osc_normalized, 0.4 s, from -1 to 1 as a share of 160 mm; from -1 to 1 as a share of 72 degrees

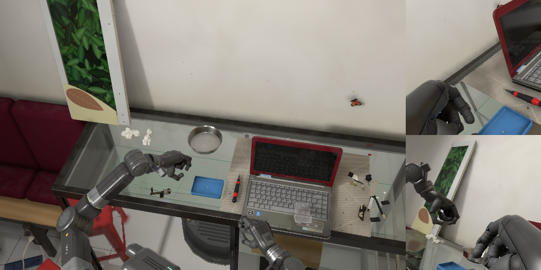R 379 -174 132, 39 72 -57, 62 26 74, 6, tips 17 32 106, 18 62 107, 7 44 75, -10 40 66, -21 39 60. L 564 59 144, 5 -39 -92, -87 43 -23, 5, tips 18 -32 106, 18 -62 108, 6 -43 74, -10 -40 66, -21 -39 60. Camera -336 -265 1422, 64 18 -75, 21 -98 -5

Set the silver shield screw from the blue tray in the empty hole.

[-0.001, -0.002, 0.000, 0.000, 0.000, 0.000, 0.88, 0.000, 0.000, 0.000, 0.000, 0.000, 0.000, 0.000, 0.000, 0.000, 0.000, 0.000, 0.000, 0.000, 0.000, 0.000, 0.206, -0.177, -0.340, 0.148, -0.015, -0.168, 0.88, 0.000, 0.000, 0.000, 0.000, 0.000, 0.000, 0.000, 0.000, 0.000, 0.000, 0.000, 0.000, 0.000, 0.000, 0.000]
